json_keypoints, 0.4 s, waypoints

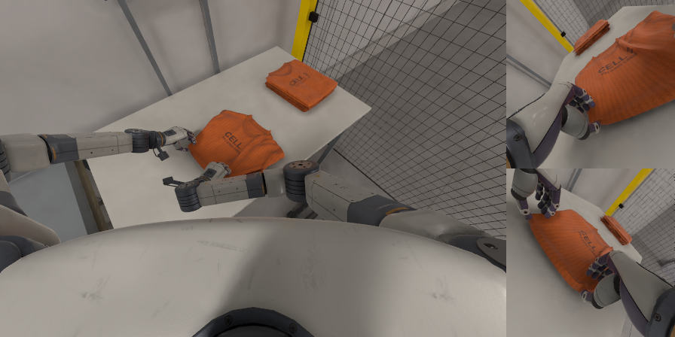R 401 149 875, 19 -7 -98, 92 -33 20, 30, tips 15 24 124, 21 69 125, 4 70 125, -13 70 122, -28 72 109. L 557 293 873, 15 -14 -98, -74 64 -20, 30, tips 15 -24 124, 21 -69 126, 4 -69 125, -12 -70 121, -28 -72 109. Base. Head 0 63. Camera 113 1 1515, 45 0 -89, 0 -100 0
{"right": {"points": [378.1, 157.1, 992.5, 377.6, 157.1, 869.9, 424.1, 140.5, 880.1], "thumb": [14.8, 24.1, 124.0], "index": [21.0, 69.3, 125.2], "middle": [4.2, 69.7, 125.0], "ring": [-12.5, 69.9, 121.8], "little": [-27.8, 71.7, 109.4]}, "left": {"points": [538.4, 309.7, 990.2, 538.1, 309.3, 867.7, 575.0, 277.3, 877.8], "thumb": [15.0, -24.2, 124.2], "index": [21.2, -69.3, 125.5], "middle": [4.1, -69.0, 125.5], "ring": [-12.1, -69.8, 121.3], "little": [-27.6, -71.9, 109.0]}, "base": [0.0, 0.0, 0.000], "head": [0.001, 1.101]}

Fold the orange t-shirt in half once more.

{"right": {"points": [396.8, 125.6, 1029.0, 391.5, 126.6, 906.5, 440.1, 113.3, 914.9], "thumb": [14.6, 23.7, 124.0], "index": [20.9, 69.7, 125.3], "middle": [4.2, 69.7, 125.2], "ring": [-12.5, 70.0, 121.7], "little": [-27.4, 72.3, 109.6]}, "left": {"points": [569.1, 296.3, 1027.5, 562.6, 297.5, 905.1, 605.6, 271.8, 913.0], "thumb": [15.1, -23.8, 124.3], "index": [21.1, -69.7, 125.5], "middle": [4.0, -69.4, 125.2], "little": [-27.6, -72.0, 109.0]}, "base": [-0.1, 0.2, 0.000], "head": [0.000, 1.098]}
